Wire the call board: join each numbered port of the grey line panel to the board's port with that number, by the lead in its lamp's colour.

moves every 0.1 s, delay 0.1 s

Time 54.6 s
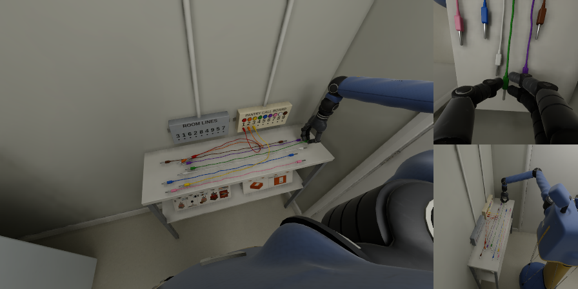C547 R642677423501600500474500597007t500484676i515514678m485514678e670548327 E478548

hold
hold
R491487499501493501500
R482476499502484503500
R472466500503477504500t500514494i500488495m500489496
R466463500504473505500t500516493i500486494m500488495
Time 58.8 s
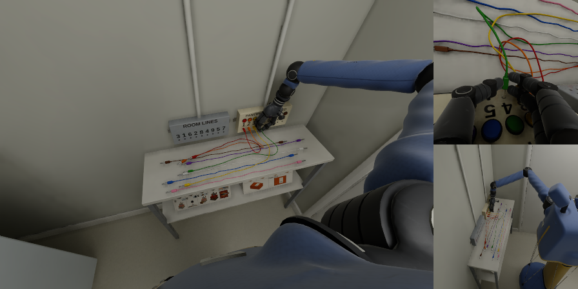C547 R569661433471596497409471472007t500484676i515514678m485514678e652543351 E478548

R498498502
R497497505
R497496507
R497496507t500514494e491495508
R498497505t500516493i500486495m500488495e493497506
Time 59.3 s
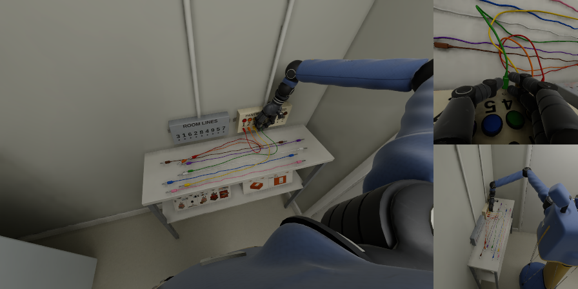C547 R568661435471596496409471472007t500484676i515514678m485514678e650543353 E478548

Rt500518492i500485494m500486495
Rt500519491i500484493m500486494
R499497500
hold
R499497500500500500500t500514494i500488496m500489496
Rt500505498i500496499m500496499
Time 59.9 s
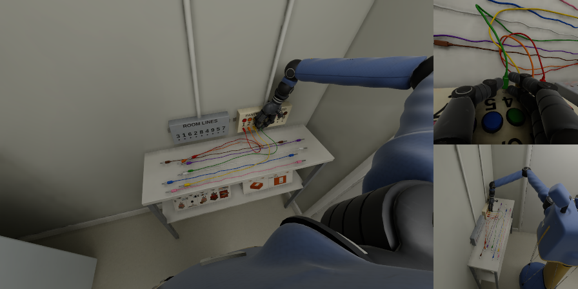C547 R568660436471596496409471472007t500484676i515514678m485513678e649541354 E478548

Rt500499500i500501500m500501500
Rt500498500i500502500m500502500
Rt500497500i500503500m500503500
Rt500497500i500503500m500504500
hold
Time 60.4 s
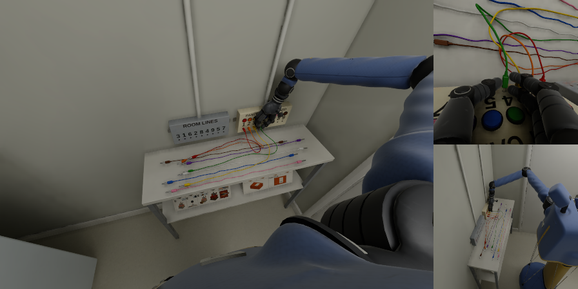C547 R568660437471596496409471472012t500481677i515517678m485515678e649541354 E478548

Rt500499500m500504500
hold
hold
R499498498
R501494495
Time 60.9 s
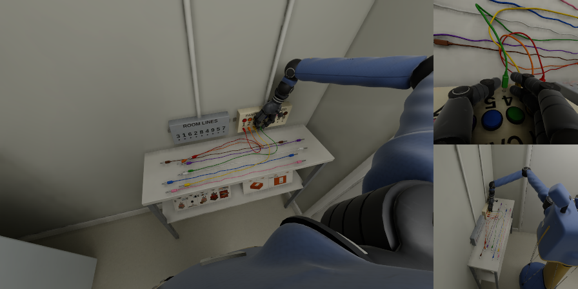C547 R568660437471596496409471472017t500479677i515519678m485520678e649541354 E478548

R505491491501500499500m500499500
R509491483504502495500i500501500m500501500
R511493475506503490500
R512497472508504487500t500499500m500501500
R511501474508504486500i500501500
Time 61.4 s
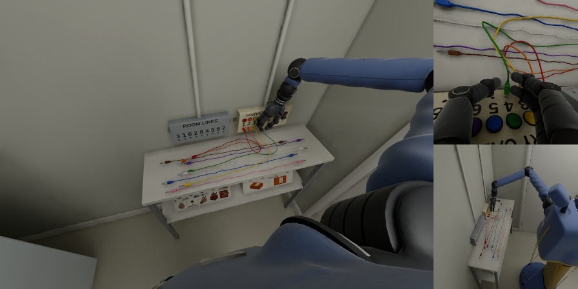C547 R572657429480598503406481473018t500479677i515519678m485520678e654541348 E478548

R508509484505503491500
R505514496502501496500
R502511504
R498503509
R497498510m500499500e493497508
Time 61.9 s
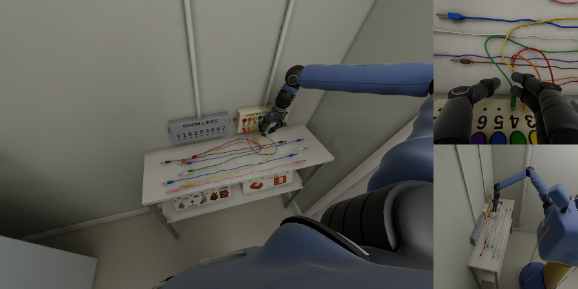C547 R576662426491599510403493475020t500478677i515520678m485521678e656542346 E478548

R496497511e492496509
R496496513
R495496515m500498500
R495497514
R496497513m500497500
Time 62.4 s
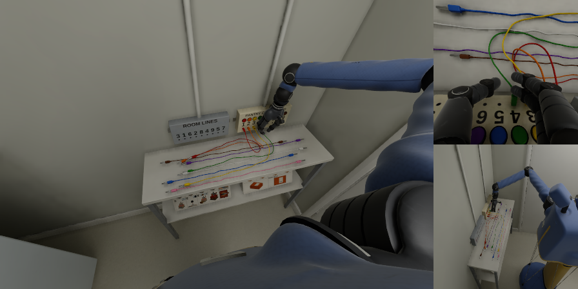C547 R574662430491599509404493474020t500478677i515520678m485521678e653541351 E478548

R496497513
hold
hold
R501495503t500499500i500501500m500498500
R507493492
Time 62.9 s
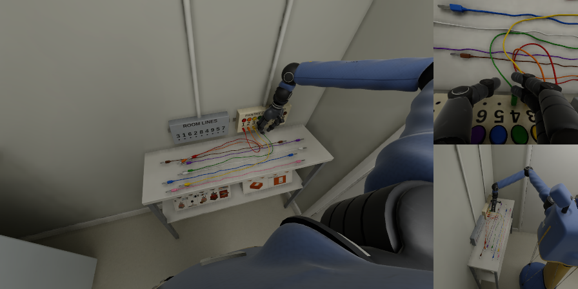C547 R575661431491599508404493473020t500478677i515520678m485522678e652541353 E478548

R516493480501506501500t500499500
R523492471501510500500m500496499
R528495470499519500500
R528498476498526500500m500500499
R528502482497530500500m500501500
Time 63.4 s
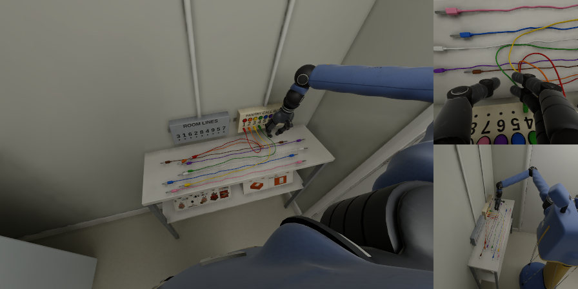C547 R585659419492599510401493493021t500477677i515521678m485520678e662543338 E478548

R528504485497531500500
R528505486496531500500
R528506485496530499500m500501500
R527508485497530499500
R525510485497530499500
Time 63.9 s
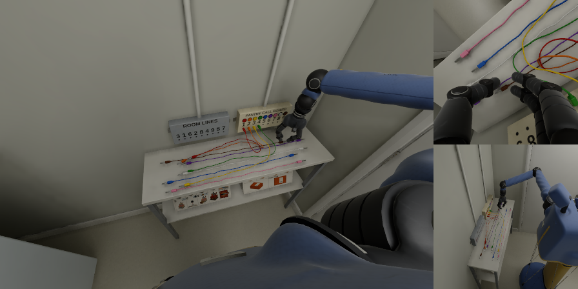C547 R600663411497600507412494547021t500477677i515521678m485521678e669546329 E478548

R524512486497530500500
R523515487497531500500
R521519488497531499500
R519520490497529499500
R515518492498524500500
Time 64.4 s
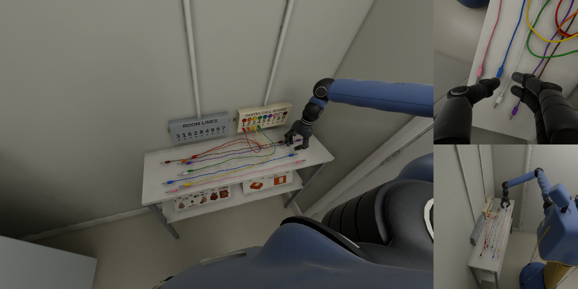C547 R613672405500600502451498587021t500477677i515521678m485521678e672548323 E478548

R510513493499518500500
R505506495499509500500
hold
hold
hold
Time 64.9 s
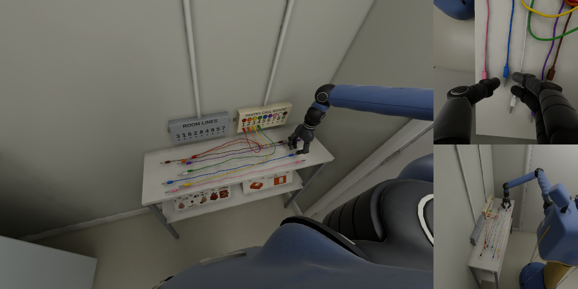C547 R617677403500600500470500595021t500477677i515521678m485521678e672549322 E478548

hold
R496504497501502500500i500499500
R492511496501504499500t500504499i500496499m500497499
R492515496500504499500t500502500i500498500m500498500
R494515497500503500500t500505499i500496499m500496499
R497513498t500500501i500501500m500499500
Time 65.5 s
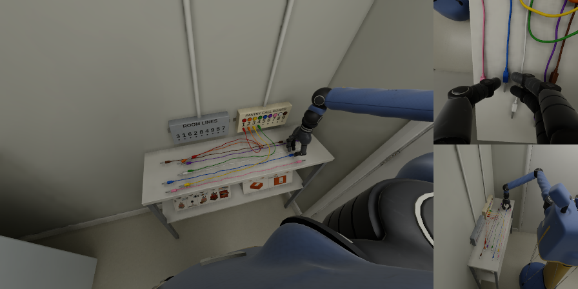C547 R615681403501600500474500597017t500480676i515519678m485520678e671549325 E478548

R499511498i500501500
R500507499
R500504498t500499500
R500503498
hold
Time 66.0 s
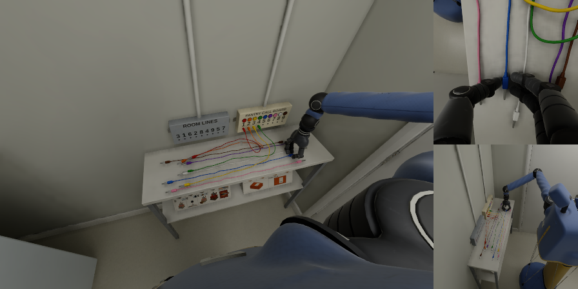C547 R614686403500600500476500597016t500480677i515519678m485519678e670550327 E478548

hold
Rt500503500i500497500m500497500
Rt500504500i500496500m500496500
hold
Rt500504500i500496500m500496500
Rt500499500i500496500m500496500
